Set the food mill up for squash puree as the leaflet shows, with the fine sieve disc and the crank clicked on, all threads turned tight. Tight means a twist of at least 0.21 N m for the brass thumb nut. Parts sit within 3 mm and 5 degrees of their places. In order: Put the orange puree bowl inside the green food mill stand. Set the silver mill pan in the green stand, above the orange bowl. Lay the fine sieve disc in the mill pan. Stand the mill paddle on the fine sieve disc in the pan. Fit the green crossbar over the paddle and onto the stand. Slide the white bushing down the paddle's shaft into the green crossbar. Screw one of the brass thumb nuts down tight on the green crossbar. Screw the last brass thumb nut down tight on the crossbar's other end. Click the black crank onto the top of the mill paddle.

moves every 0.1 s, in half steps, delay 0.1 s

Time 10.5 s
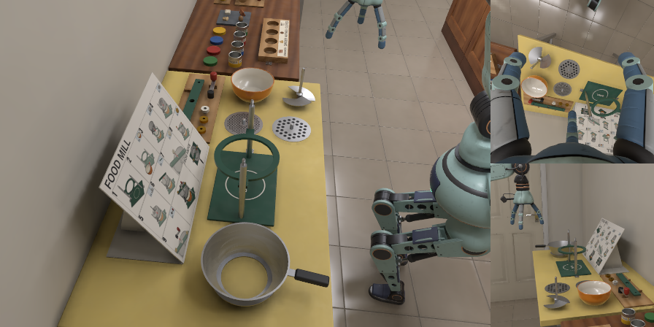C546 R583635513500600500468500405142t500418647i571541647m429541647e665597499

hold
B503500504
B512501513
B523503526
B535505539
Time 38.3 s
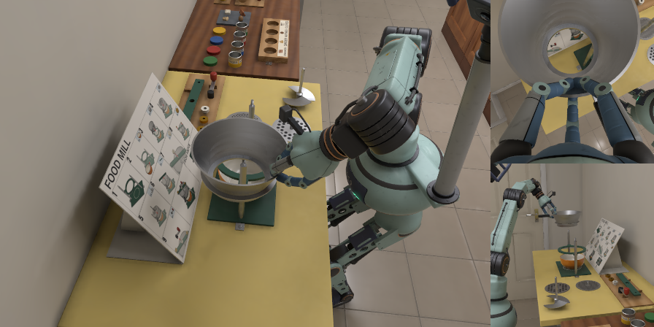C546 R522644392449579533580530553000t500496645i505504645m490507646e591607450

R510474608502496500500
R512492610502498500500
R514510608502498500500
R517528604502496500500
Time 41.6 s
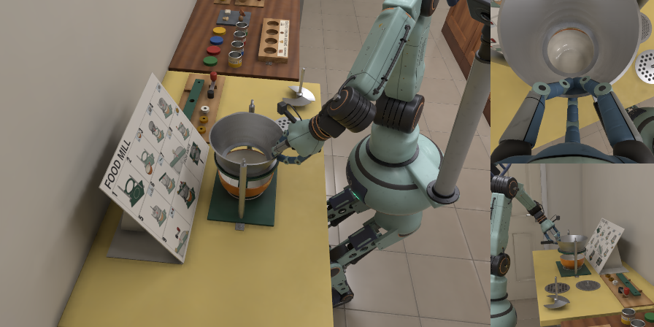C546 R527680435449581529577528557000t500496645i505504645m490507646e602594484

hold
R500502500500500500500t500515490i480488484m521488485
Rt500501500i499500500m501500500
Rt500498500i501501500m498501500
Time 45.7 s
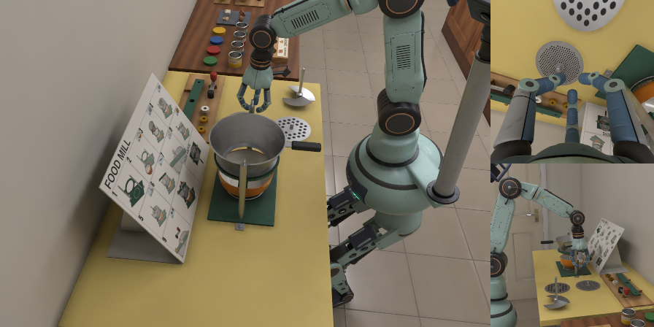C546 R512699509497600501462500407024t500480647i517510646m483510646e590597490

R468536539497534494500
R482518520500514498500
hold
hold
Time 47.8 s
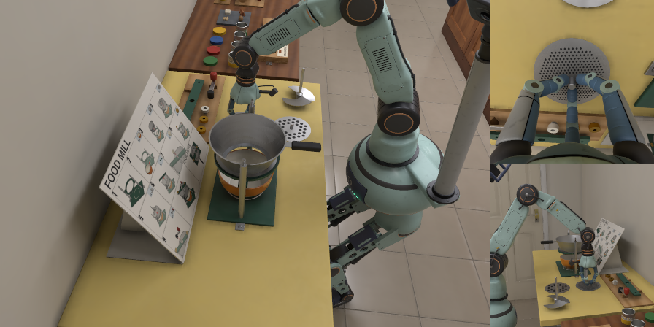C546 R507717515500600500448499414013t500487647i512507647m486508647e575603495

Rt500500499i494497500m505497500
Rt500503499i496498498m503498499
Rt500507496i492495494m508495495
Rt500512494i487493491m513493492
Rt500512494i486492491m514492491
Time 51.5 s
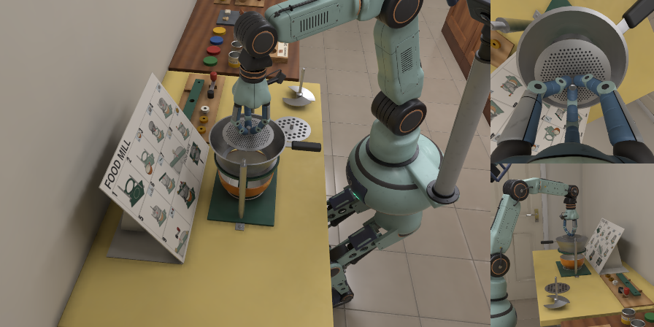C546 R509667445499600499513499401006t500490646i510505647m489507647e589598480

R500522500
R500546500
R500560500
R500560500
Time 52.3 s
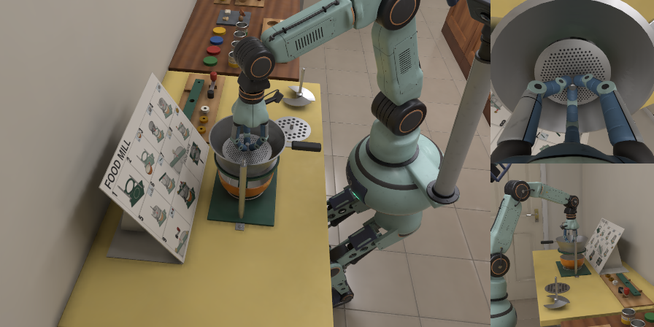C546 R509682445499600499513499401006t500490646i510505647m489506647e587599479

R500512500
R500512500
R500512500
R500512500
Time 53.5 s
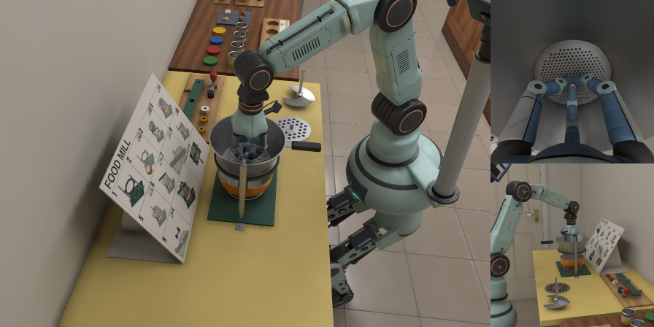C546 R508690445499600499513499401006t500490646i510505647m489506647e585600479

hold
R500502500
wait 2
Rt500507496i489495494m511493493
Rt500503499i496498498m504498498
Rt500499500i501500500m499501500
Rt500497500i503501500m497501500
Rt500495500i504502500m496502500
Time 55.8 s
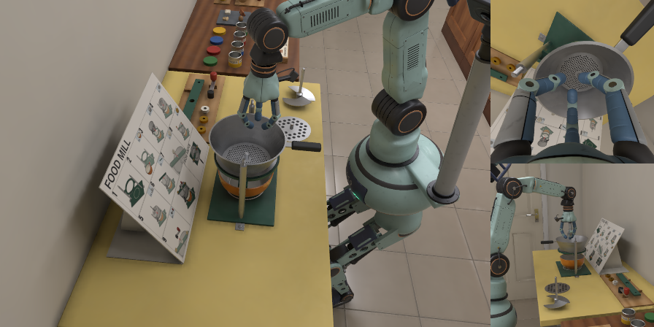C546 R517665458499600499487499401024t500480647i518510647m483510647e602593487

R539472605502542498500
R532488610500544498500
R524504613500544498500
R518518613502544498500
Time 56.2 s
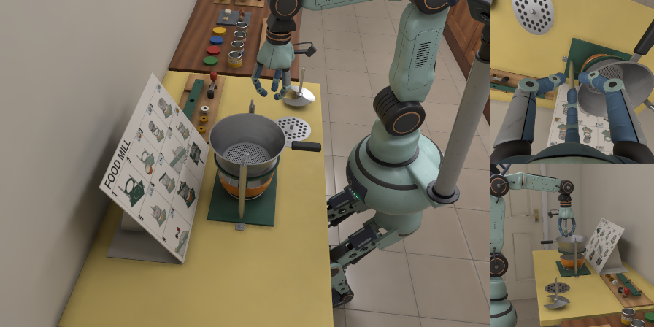C546 R525660481499600499456499410024t500480647i518510647m483510647e613592488

R518530613502542498500
R520536611502542500500
R526540611502542500500
R532540608502540498500
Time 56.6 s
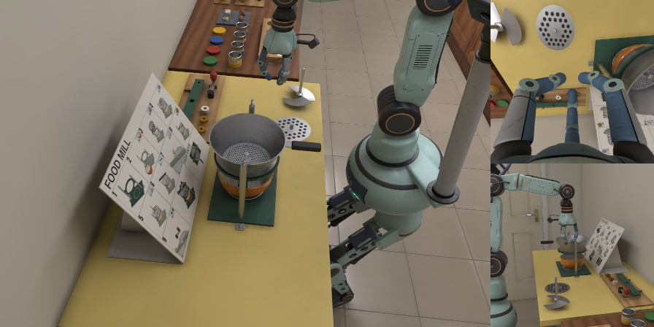C546 R530666505499600499430499429024t500480647i518510647m483510647e614592484

R543536607502538498500
R551532604502538500500
R559528601502536500500
R566524600502532498500
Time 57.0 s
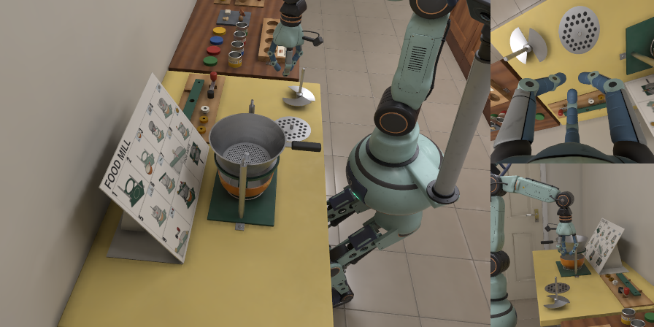C546 R540673528499600499412499452024t500480647i518510647m483510647e612592482

R568518592502526498500
R567514584504520498500
R553510564504512498500
R539508547502506498500
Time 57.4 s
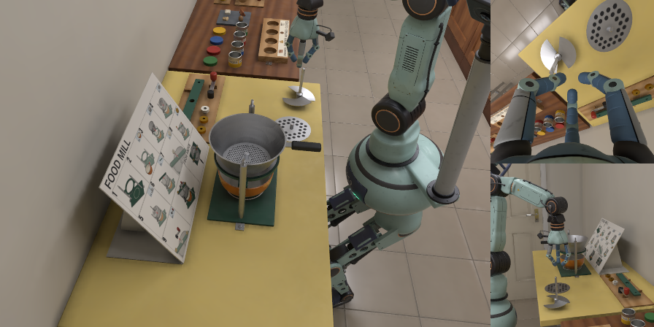C546 R554676546499600500405499469024t500480647i518510647m483510647e609593482

R519506524
hold
hold
hold
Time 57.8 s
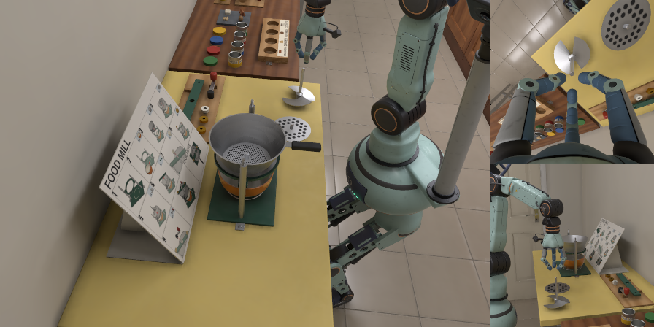C546 R558677551500600500405500470024t500480647i518510647m483510647e608593482

R498518504
R495540506
R495558506
R496566504
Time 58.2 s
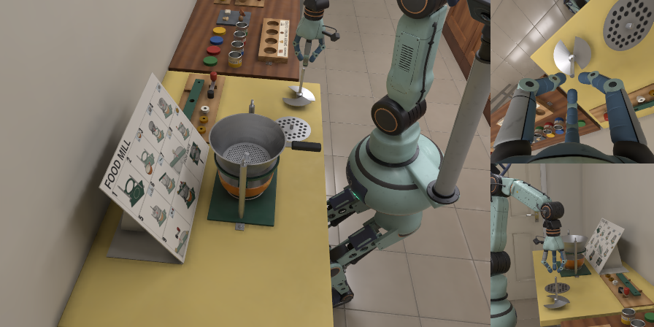C546 R558683551500600500405500470024t500480647i518510647m483510647e606593485

R498558502
R500542500500500500500
R500522500
R500506500
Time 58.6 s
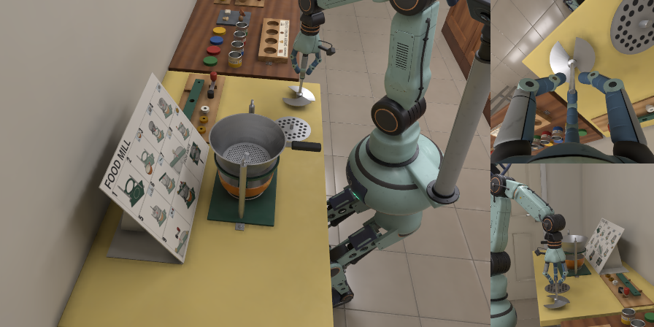C546 R557694552500600500405500470024t500480647i518510647m483510647e603593488

hold
hold
Rt500505500i495497500m505497500
hold
Rt500505500i494497500m505497500
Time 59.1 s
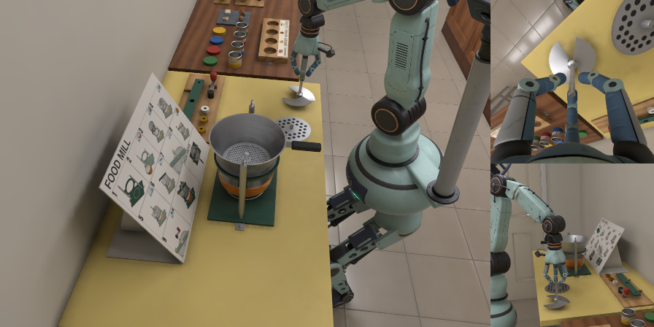C546 R557694552500600500405500470019t500483647i516508647m485509647e604593488

Rt500505500i494497500m505497500
Rt500505500i494497500m505497500
Rt500505500i494497500m505497500
Rt500501500i497499499m502499499
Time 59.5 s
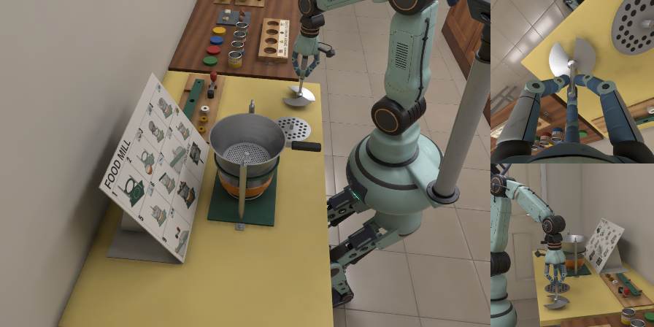C546 R557694552500600500405500470007t500488647i510505648m489506648e604593488

Rt500505497i493496495m507496495
Rt500509495i488493492m512493492
Rt500511493i485491490m515491490
R500498500t500511494i486492491m514492491
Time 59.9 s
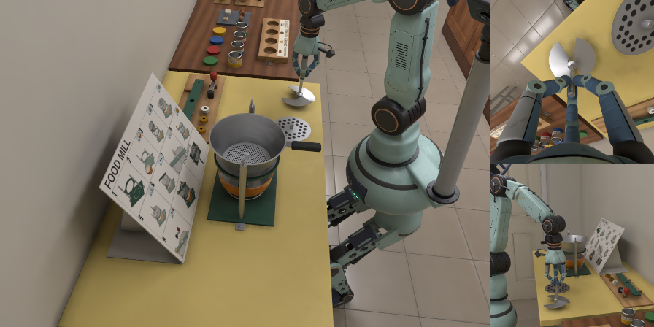C546 R557694552500600500405500470005t500489646i508505647m491506647e603593488

R500490500
R500480500t500510495
R500474500
R500472500
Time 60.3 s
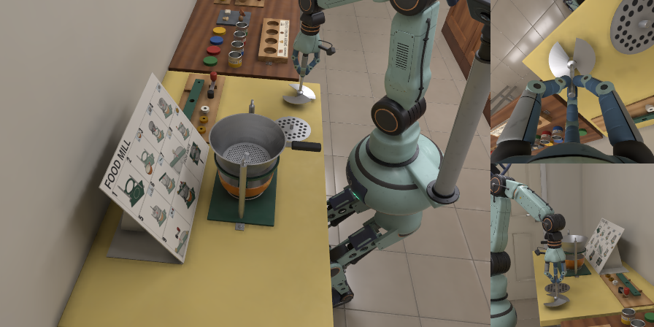C546 R557691552500600500405500470005t500489646i508505647m491506646e605593487

R500482500
hold
hold
R487488487500496500500
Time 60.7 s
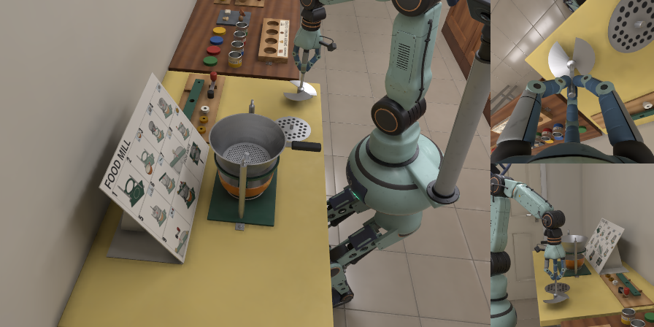C546 R557689552500600500405500470005t500489646i508505647m491506646e605593486

R475472469500490500500
R461454451500476498500
R450440438500462498500
R447430434500454500500
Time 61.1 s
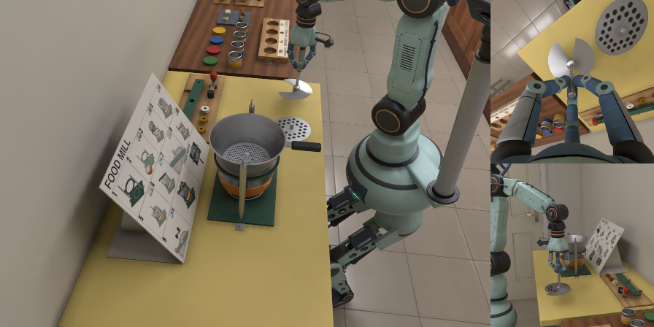C546 R549680542501600501411501454005t500489646i508505647m491506646e609592483

R449424432498452500500
R451422432498454500500
R451420430498456500500
R453422429498458500500
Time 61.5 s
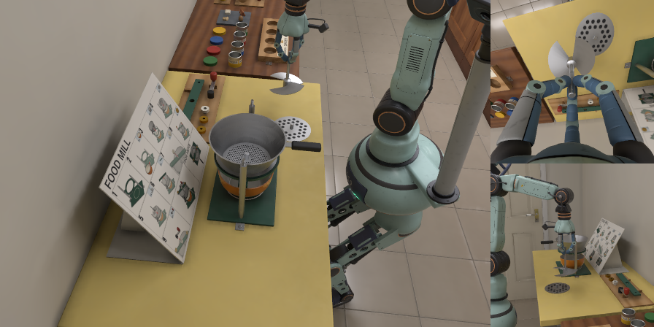C546 R538663527501600501432502426005t500489646i508505647m491506646e613592483

R456426425498460500500
R458432423498462500500
R459432417498464500500
R461438413498466500500
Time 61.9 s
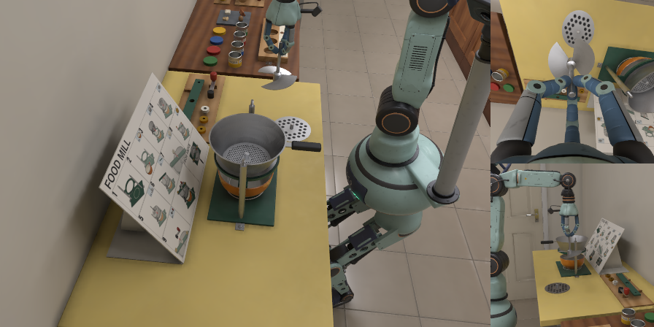C546 R529647510501600502457502410005t500489646i508505647m491506646e611592485

R462444409498466500500
R462452405496466500500
R464460402496468500500
R465468398498468500500m513491492
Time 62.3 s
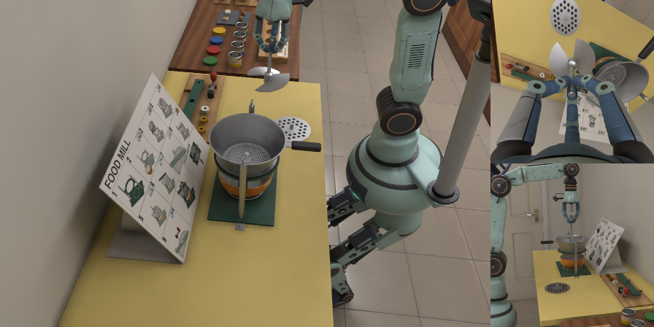C546 R520636489502600501481502402005t500489646i508505647m491506646e605593487

R465476396498468500500
R465488394498468500500
R466500390498466498500
R470518392496464498500
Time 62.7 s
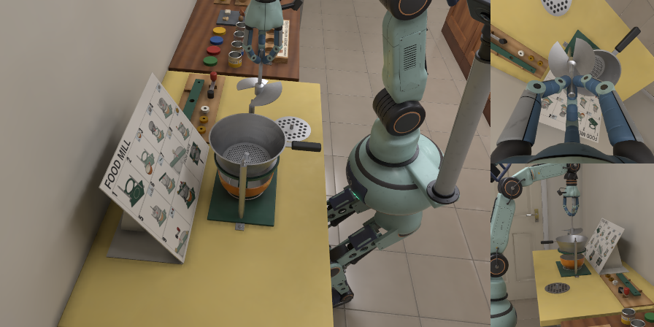C546 R513633465502600502506502400005t500489646i508505647m490505646e592596484

R473536398496464500500
R478560411498466500500
R481580432498472500500
R488586460498484500500
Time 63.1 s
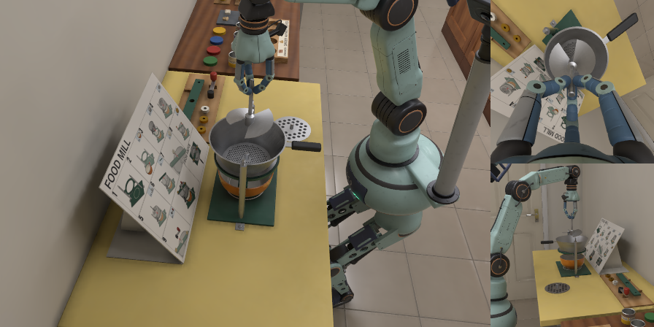C546 R508645446503600502531501405005t500489646i508505647m490505646e585600479

R495578487498494500500
R500560500
R500540502
R500518500
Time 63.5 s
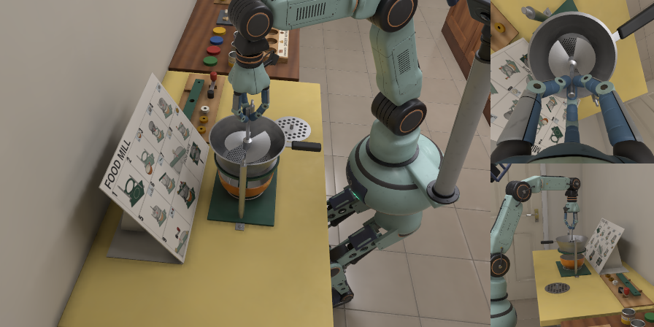C546 R508659444503600501533500406005t500489646i508505647m490505646e586599479

hold
hold
R502500500
R502502500500496502500
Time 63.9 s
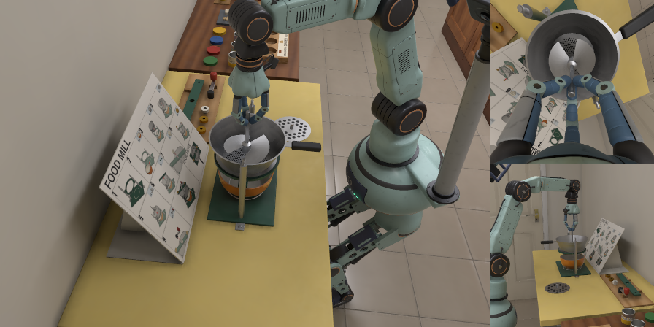C546 R508659444503600501533500406005t500489646i508505647m490505646e586599479

R502504500500494502500
R502504498500494502500
R502506498500494502500
R502508500
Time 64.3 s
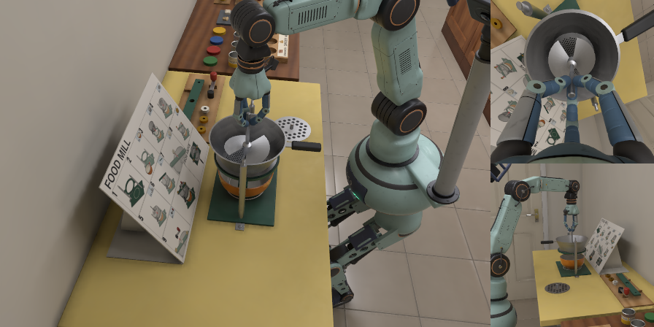C546 R508661444501600501537500407005t500489646i508505647m490505646e587599479

R502510500
R500510500
R500510500
R500510500i487491491m514493492
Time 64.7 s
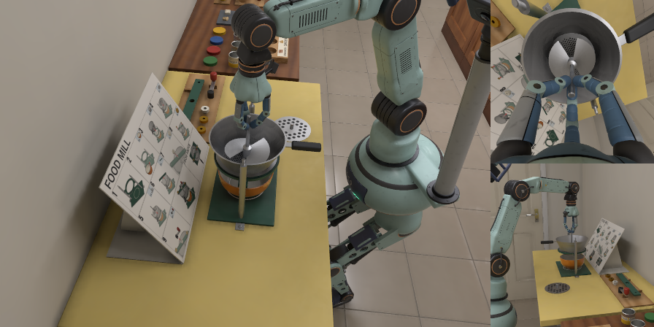C546 R508663444501600501538500407005t500489646i508505647m490505646e587599479

R500510500
R500510500
R500510500
R500510500
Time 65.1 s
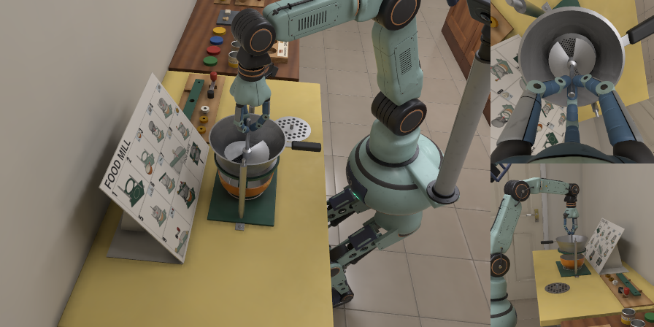C546 R508665444501600501538500407005t500489646i508504647m491505646e587599479

R500510500
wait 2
R500502500t500508496i490494494m510494494
Rt500503498i497498498m503498498
Rt500499500i501500500m499501500
Rt500497500i503501500m497502500
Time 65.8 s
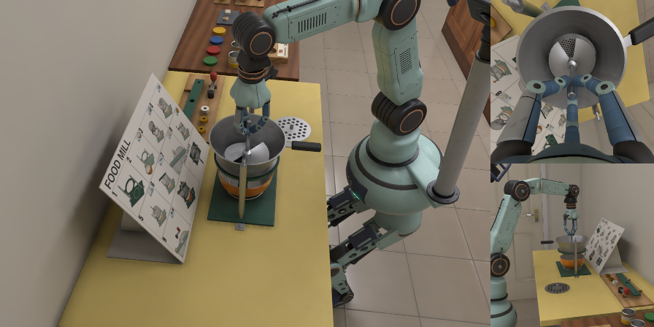C546 R508667444501600501538500407006t500489646i509505647m490506646e587599479

Rt500495500i504502500m496502500
Rt500494500i506504500m495503500
Rt500497500i504503500m497502500
hold
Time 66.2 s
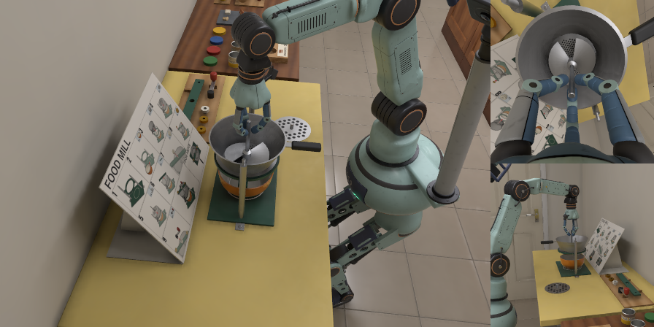C546 R508667444501600501538500407017t500483646i514507647m486508646e587599479

hold
hold
R500478500t500488500i510507500m489506500
R498452504500502500500t500478500i519511500m481511500
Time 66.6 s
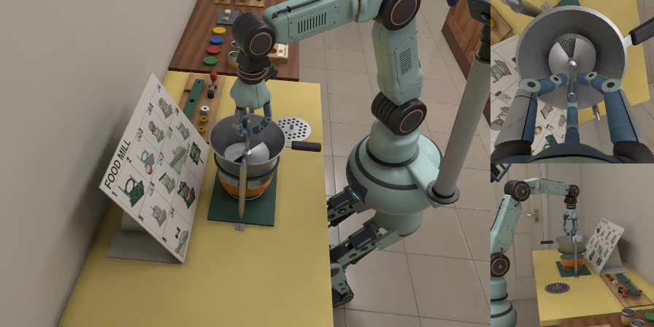C546 R508665444501600501538500407023t500480646i517509647m483510646e587599479

R490436521500514500500t500481500i517510500
R479436542500530500500
R464464571500548500500
R454502594500558500500
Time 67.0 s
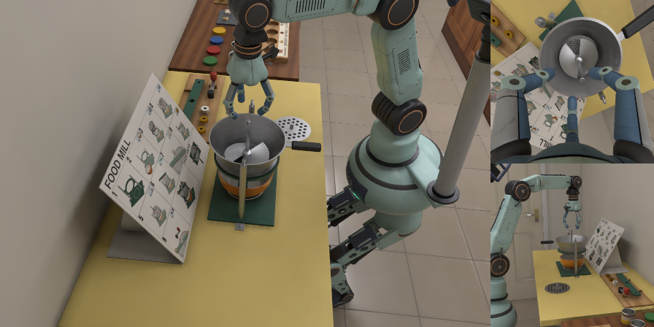C546 R504653453501600500517500401061t500461647i533519647m467519646e585599481

R449524603500560500500
R449536601502556500500
R451546597502552500500
R451552595502552502500
